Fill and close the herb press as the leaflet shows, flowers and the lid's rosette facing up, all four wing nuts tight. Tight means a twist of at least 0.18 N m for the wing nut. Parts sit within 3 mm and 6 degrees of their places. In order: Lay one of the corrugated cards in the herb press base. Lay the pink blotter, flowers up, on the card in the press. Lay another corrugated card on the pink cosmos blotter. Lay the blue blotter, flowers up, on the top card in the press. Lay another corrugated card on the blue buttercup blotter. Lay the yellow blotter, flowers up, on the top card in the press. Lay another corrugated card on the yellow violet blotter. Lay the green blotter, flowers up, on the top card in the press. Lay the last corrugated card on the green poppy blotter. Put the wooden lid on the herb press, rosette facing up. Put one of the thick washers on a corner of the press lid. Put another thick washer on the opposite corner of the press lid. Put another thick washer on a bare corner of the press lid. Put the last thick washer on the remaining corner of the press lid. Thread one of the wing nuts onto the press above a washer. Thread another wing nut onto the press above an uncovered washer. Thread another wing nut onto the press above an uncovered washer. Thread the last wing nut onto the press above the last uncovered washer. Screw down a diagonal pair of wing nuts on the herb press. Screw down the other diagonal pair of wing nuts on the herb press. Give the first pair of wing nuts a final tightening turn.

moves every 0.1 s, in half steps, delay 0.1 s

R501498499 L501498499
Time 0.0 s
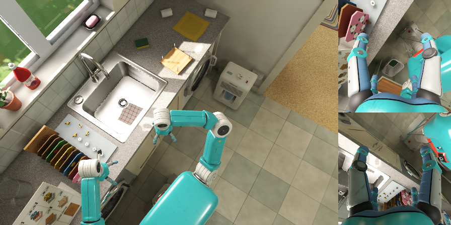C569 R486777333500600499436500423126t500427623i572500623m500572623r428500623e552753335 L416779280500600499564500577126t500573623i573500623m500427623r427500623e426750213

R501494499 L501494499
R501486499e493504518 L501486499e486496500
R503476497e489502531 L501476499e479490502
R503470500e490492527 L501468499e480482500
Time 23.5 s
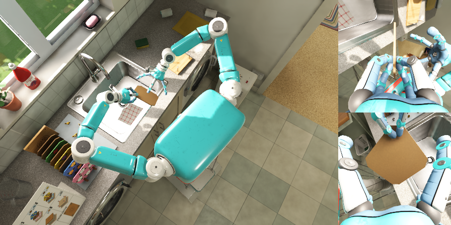C569 R465797406451569446512567574126t500408609i593500610m500592611r407500610e555734457 L443795392554572543486457589005t500509622i509500622m500491622r491500622e403737300

hold
R492508492
R482522482500502498500
R473538471
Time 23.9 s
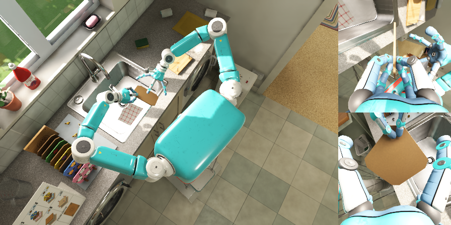C569 R464799405451569446513567574126t500408609i593500610m500592611r407500610e554734456 L443795392554572543486457589005t500509622i509500622m500491622r491500622e403737300

R467544467502500498500
R471540469 Lm500522485
R479528476500502500500
R490514486
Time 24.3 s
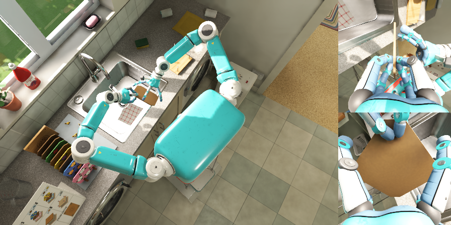C569 R457808399452570447514566574126t500408609i593500610m500592611r407500610e543737454 L442795392554572543486457589004t500509622i509500622m500491622r491500622e403737300

R500502496500500500500
R502498500
hold
Rt500503503i496500503m500496503r504500503
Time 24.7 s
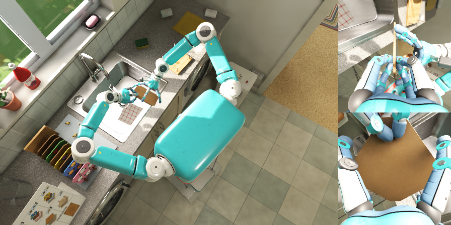C569 R456809398452570447514566574126t500408609i593500610m500592611r407500610e540738453 L443795392554572543486457589004t500509622i509500622m500491622r491500622e403737300

Rt500511508i488500508m500488508r512500508
Rt500511508i488500508m500488508r512500508
Rt500511508i490500506m500489507r510500506
Rt500509506i494500504m500495503r506500504
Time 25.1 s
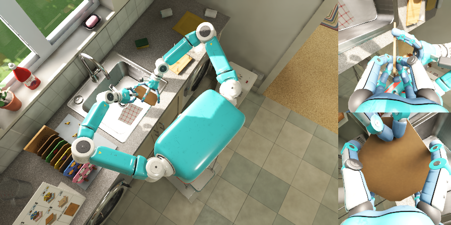C569 R456809398452570447514566574126t500417617i583500617m500582617r417500617e540738453 L443795392554572543486457589004t500509622i509500622m500491622r491500622e403737300

Rt500497499i501500500m500499501r504500503
Rt500500499i499500501m500498501r500500501
Rt500504501i493500503m500492503r505500502
Rt500509504i487500505m500487505r512500504
Ri487500505
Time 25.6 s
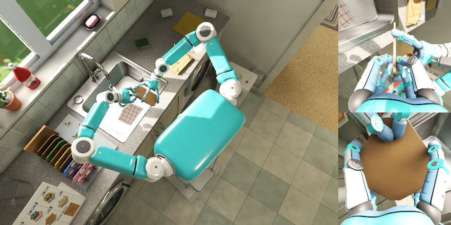C569 R456809398452570447514566574126t500418617i582500618m500580619r420500619e540738453 L443795392554572543486457589005t500509622i509500622m500491622r491500622e403737300

Rt500508504
Rr511500505
Ri489500505
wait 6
Lt500493496i489500494m500512493r511500494
Lt500499500i499500500m500501500r501500500
Lt500501500i501500500m500499500r499500500
Lt500503500i502500500m500497500r497500500
Lt500504499i503500499m500497499r497500499
Lt500509500i508500500m500492500r491500500
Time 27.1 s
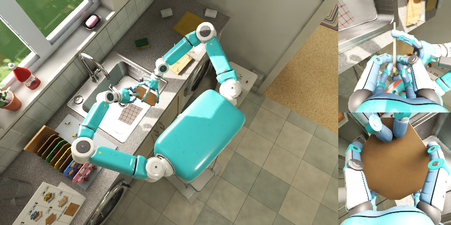C569 R456809398452570447514566574126t500419618i581500618m500579619r421500619e540738453 L443795392554572543486457589010t500511622i512500623m500488623r489500623e403737300

Lt500510500i510500500m500490500r490500500
Lt500506501r493500501
R500498498 Li504500501m500496501
hold
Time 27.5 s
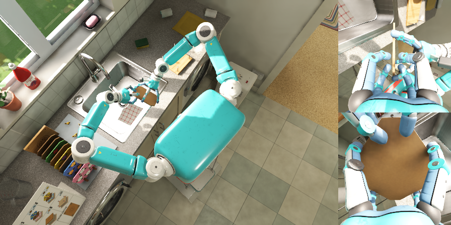C569 R456809398452570447514566574126t500419618i581500618m500579619r421500619e540738453 L443795392554572543486457589028t500520623i520500623m500479623r480500623e403737300

L496490494
L484476486m500501500
L467460467498504504500
L449454445496514508500
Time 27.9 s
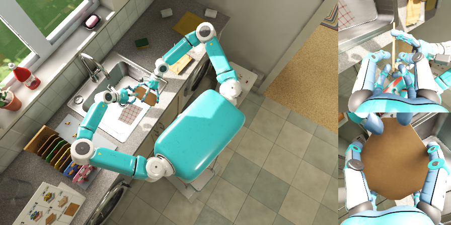C569 R456809398452570447514566574126t500419618i581500618m500579619r421500619e540738453 L440792390554572543487457589028t500520623i521500623m500479623r480500623e402737298

R508498508502502498500 L438466423490528516500
R517504528504504494500 L434492408483542524500
R531508557508506488500 L434510403479552528500e502490484
R542514585514508484500 L434518402477558529500e504488490
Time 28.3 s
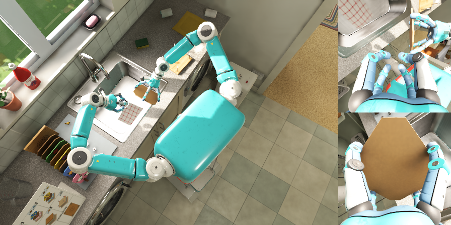C569 R458810402453572449518564575126t500419618i581500618m500579619r421500619e542737454 L426788373552582523514465593028t500520623i521500623m500479623r480500623e402734289

R550516603516510480500 L434518400477558531500e504488488
R556518609516512478500e542480505 L436518399477556531500e502490484
R558520611519512476500t500507503m499488505r512500505 L436518399477556531500e502492478
R556518611518510478500 L436518401477556529500e503494472
